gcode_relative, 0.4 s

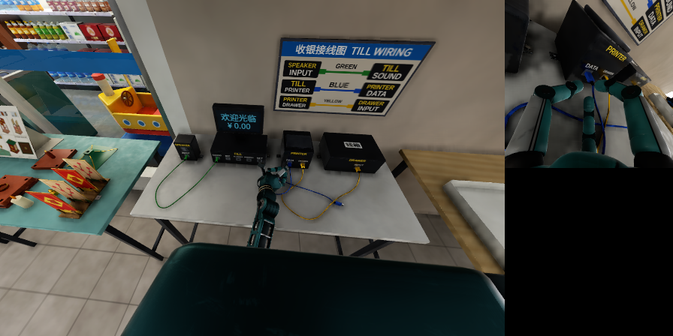R -64 -591 871, -55 -81 -18, -83 54 13, 23, tips 0 -19 153, 17 10 153, -17 10 153. Base. Head -85 50. Camera 37 -77 1488, 6 -64 -77, -100 -9 0

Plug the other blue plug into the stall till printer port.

G91 G1 X-37.7 Y21.5 Z33.0 A-12.5 B-13.0 C-8.9 S23.3
